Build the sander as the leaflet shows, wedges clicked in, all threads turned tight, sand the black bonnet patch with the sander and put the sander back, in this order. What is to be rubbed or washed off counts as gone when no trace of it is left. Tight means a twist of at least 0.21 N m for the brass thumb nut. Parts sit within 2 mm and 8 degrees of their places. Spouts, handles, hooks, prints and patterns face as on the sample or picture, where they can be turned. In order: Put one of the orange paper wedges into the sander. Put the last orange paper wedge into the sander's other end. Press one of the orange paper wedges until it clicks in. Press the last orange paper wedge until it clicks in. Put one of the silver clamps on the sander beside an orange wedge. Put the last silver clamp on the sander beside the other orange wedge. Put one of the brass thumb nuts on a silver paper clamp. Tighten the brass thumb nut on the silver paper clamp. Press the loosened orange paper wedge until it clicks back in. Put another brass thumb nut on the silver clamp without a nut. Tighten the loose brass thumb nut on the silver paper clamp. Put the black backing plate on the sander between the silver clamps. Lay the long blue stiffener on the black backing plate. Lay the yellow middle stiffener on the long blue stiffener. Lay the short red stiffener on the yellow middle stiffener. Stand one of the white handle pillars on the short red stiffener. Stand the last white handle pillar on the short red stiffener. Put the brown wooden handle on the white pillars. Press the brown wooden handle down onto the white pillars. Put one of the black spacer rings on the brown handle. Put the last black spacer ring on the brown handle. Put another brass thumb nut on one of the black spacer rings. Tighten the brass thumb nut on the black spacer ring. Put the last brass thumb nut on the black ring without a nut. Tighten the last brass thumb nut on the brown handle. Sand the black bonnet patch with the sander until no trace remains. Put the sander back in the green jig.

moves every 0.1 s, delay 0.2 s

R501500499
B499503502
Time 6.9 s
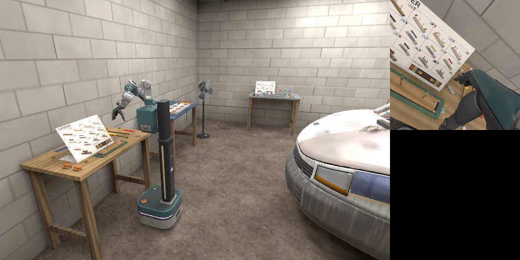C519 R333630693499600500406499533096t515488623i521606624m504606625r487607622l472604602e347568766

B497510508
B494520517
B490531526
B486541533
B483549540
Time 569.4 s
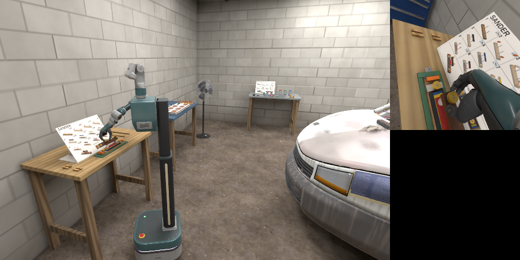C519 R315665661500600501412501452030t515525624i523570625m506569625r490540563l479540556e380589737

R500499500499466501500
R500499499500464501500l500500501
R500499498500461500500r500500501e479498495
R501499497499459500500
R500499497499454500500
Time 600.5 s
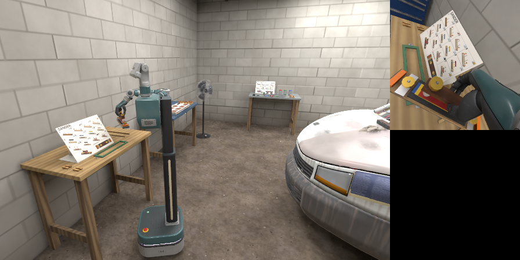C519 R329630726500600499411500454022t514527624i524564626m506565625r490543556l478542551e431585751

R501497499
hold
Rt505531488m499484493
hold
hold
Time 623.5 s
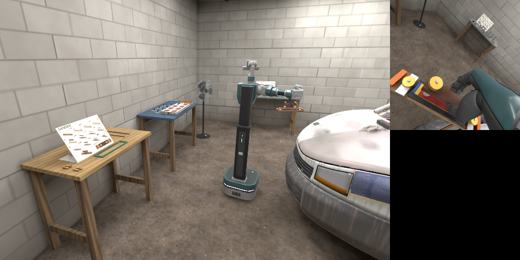C519 R779630847499600500511500599022t515527624i524564626m507564625r490543556l478542551e744585750

hold
hold
B500500500
hold
hold
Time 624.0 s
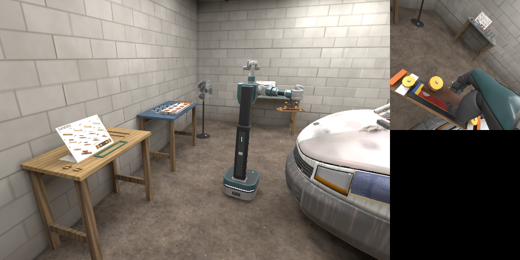C519 R779630844499600500512500599022t515527624i524564626m507564625r490543556l478542551e743585747

hold
hold
hold
hold
R504498498501504499500
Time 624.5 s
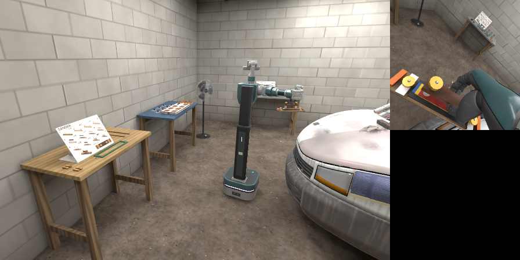C519 R780630844499600500512500599022t515527624i524564626m507564625r490543556l478542551e743585747

R510499496501509498500
R517499494502514497500
R520500493502517496500
R523500492503519495500
R524501492503520495500
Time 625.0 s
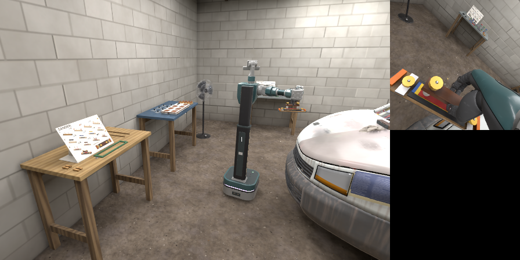C519 R785631843502600502526497597022t515527624i524564626m507564625r490543556l478542551e741584746

R524500492503520495500e496499497
R524501493502519496500e500500500
R524500493502519496500e501502500
R524501493503520495500
R524500492503520495500
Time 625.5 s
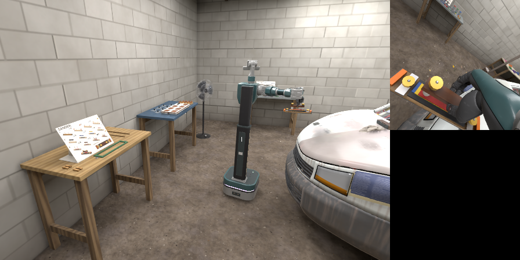C519 R798632839510599504556491583022t515527624i524564626m507564625r490543556l478542551e739583744

R524501492503520495500
R524500493502520495500
R524500493503520495500
R524501493503520495500e510509507
R524501492503520495500e511509508
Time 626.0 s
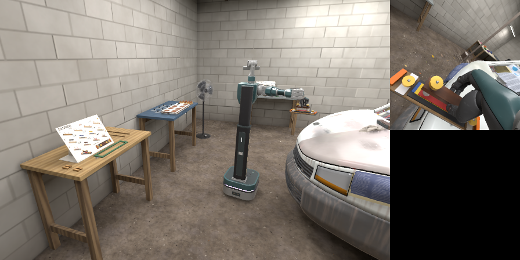C519 R811634835519598504579482558022t515527624i524564626m507564625r490543556l478542551e741584746

R524501493502520495500
R524500493502520495500
R524500493503519495500
R524500493503519495500
R523501492503520496500
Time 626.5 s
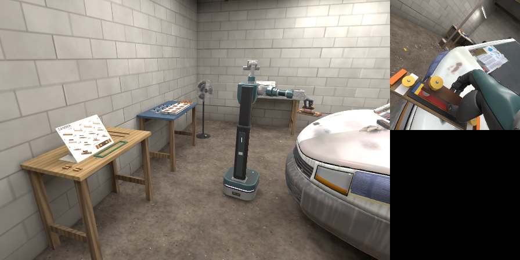C519 R825636831528596501592473528022t515527624i524564626m507564625r490543556l478542551e747587750

R523501493502520496500
R524501492502520495500
R524500493502520495500
R523500493502519495500
R521499494502517495500
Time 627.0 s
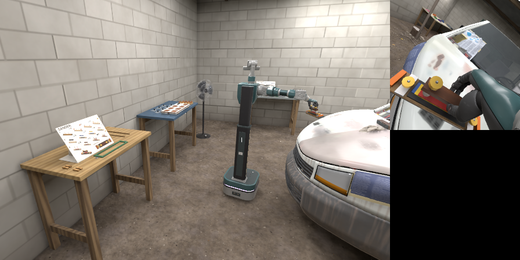C519 R838638827534594495594466494022t515527624i524564626m507564625r490543556l478542551e755587758

R516499494502514496500
R510498495502510497500
R504497498501505498500
R500496499500502499500
hold
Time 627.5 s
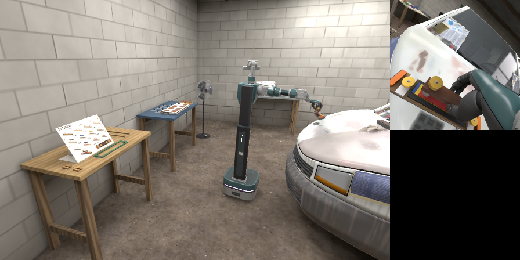C519 R848639824537592490587462470022t515527624i524564626m507564625r490543556l478542551e761587767

R497497500
hold
hold
hold
hold
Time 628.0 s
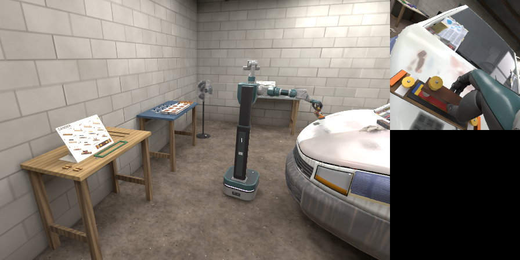C519 R848639824537592489587461470022t515527624i524564626m507564625r490543556l478542551e762587768

hold
R494507498500500499500
R489517496
R485527494499500498500
R484529493
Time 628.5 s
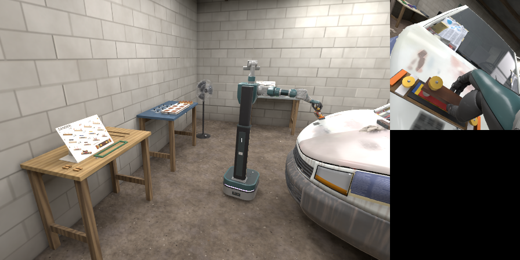C519 R847642824537592489587461470022t515527624i524564626m507564625r490543556l478542551e762587768

R483532494499500498500
R485529494
R491522496499500499500
R496515497
R500509498
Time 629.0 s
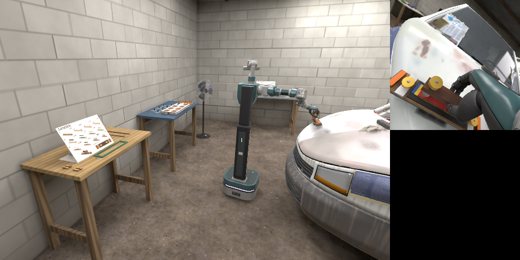C519 R840657821539591488586459471022t515527624i524564626m507564625r490543556l478542551e762587768

R501506497
hold
R500501498
hold
hold
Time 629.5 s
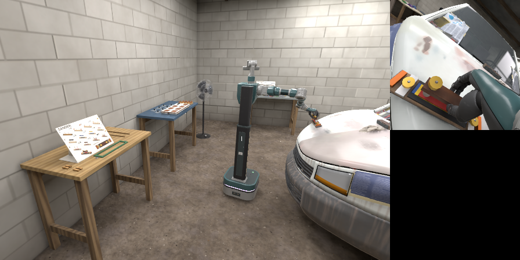C519 R840661821540591488586458471022t515527624i524564626m507564625r490543556l478542551e763587770

R494499478
R489497461
R487497455
R491498467
R498499490
R504499510
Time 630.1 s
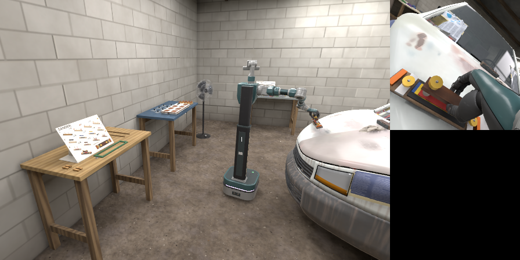C519 R838661810540591488586458471022t516527624i524564626m507564625r490543556l478542551e758585762

R511500530
R516502545
R518502553
R517502551
R513502541
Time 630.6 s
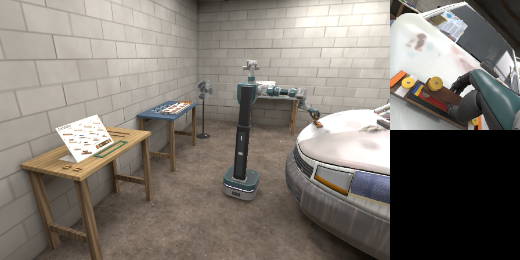C519 R840661816540591488586458471022t514527624i524564626m507564625r490543556l478542551e762586767

R508501527
R501500506
R495499487
R488498467
R483497452
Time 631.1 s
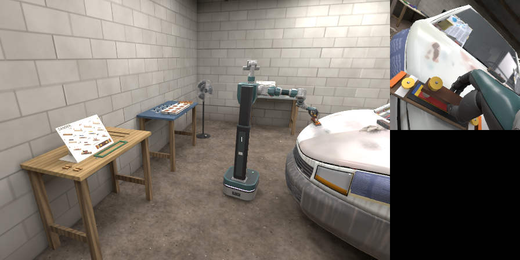C519 R846661833539591488586459471022t515527624i524564626m507564625r490543556l478542551e769589781

R481497445t504532488m498485494
R481497447
R484499458
R489500472
R496500493t503532488m500487494
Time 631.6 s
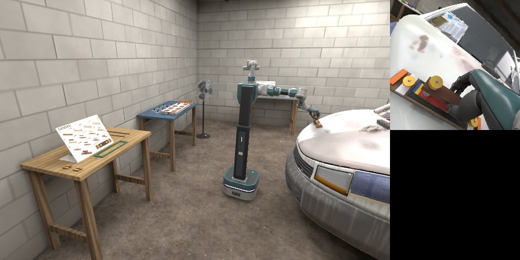C519 R839660814540591488586458471022t516527624i524564626m505563625r490543556l478542551e760585765

R501501510
R507502530
R512503545
R515503554
R515503552
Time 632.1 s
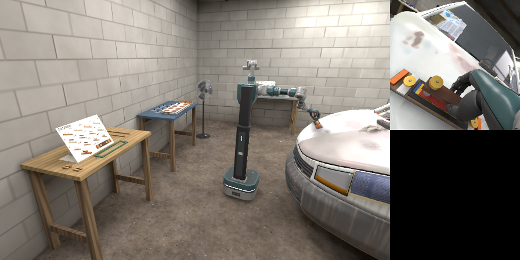C519 R838661811540591487586458470022t515527624i524564626m505563625r490543556l478542551e759584764

R511503542
R506502527
R499500506
R494499487
R487499467t502532488i498484494
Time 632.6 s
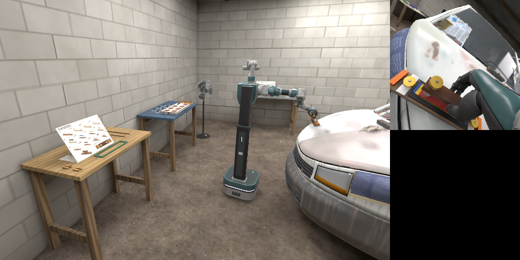C519 R844662834539591487586459471022t515527624i524564626m505563625r490543556l478542551e769590781

R483498453
R481497445
R482497446
R485498457
R490499472
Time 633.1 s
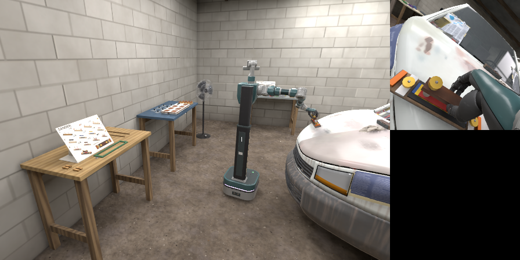C519 R839662820540591488586459471022t515526624i524563626m505563625r490543556l478542551e763585769

R497500493
R503500510
R510501529
R515502545
R518502553
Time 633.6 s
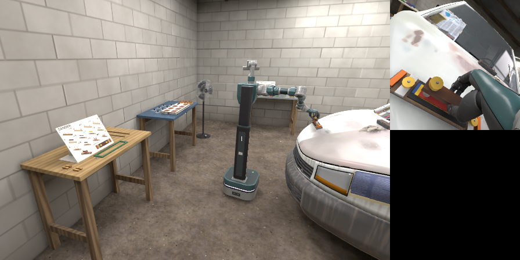C519 R835661809540591487586458471022t514527624i524563626m505564625r490543556l478542551e758582762

R518502552
R514501541
R509500527e511506523
R503499505e504501507
R497498487e496497491
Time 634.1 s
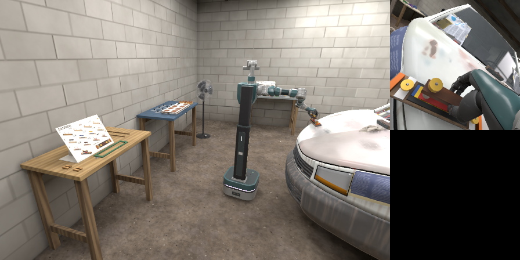C519 R843662831539591487586459471022t513527624i524563626m505564625r490543556l478542551e768589779

R490497467t506532488i498486495e488495473
R487496455
R489497463
hold
Re497503496
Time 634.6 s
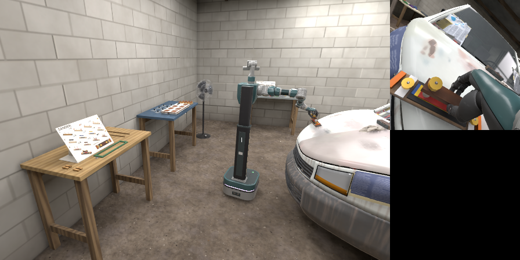C519 R842662825540591488586459471022t515526624i525563626m505564625r490543556l478542551e765587773

hold
hold
Re498504497
hold
hold
R496490500
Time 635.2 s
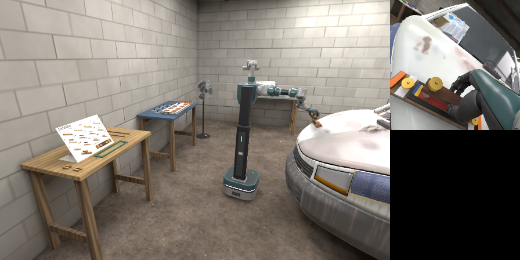C519 R841661820540591488586459471022t514527624i525563626m505564625r490543556l478542551e764587770

R494480499
R497467493
R502460485
R507457478i497485494
R509460477
R509467480
